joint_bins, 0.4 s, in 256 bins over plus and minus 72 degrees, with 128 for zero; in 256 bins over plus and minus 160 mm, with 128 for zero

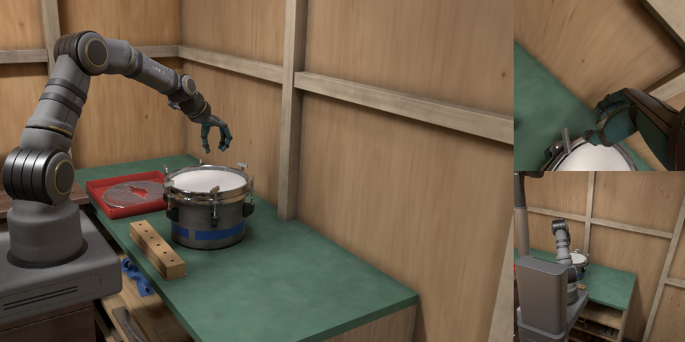R joints -45 31 -20 87 -11 27 40, 566 259 209, 5 9 -99, 100 1 5, 31, tips 13 18 105, 20 60 105, 5 61 105. Torso joints 568. Base. Camera -92 -998 618, 51 80 -32, 85 -53 2

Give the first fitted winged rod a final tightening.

127 132 127 131 128 121 131 96 128 128 128 128 128 128 128 128 128 128 128 128 128
